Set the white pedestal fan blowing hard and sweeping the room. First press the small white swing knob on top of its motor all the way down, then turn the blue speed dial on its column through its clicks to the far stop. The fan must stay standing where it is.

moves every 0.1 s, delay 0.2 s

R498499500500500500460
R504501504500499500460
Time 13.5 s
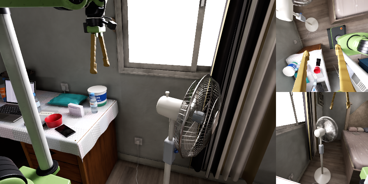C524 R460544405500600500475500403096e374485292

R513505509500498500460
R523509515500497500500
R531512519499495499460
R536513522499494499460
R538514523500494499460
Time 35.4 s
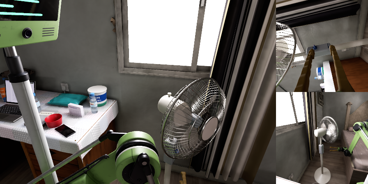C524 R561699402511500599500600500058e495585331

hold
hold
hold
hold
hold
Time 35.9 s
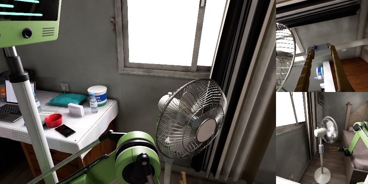C524 R561699402511500599500600500058e495585331

hold
hold
hold
hold
hold
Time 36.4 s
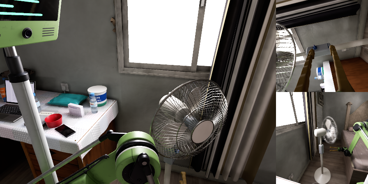C524 R561699402511500599500600500058e495585331

hold
hold
hold
hold
hold
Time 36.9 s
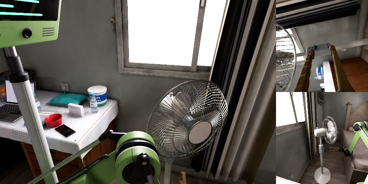C524 R561699402511500599500600500058e495585331

done
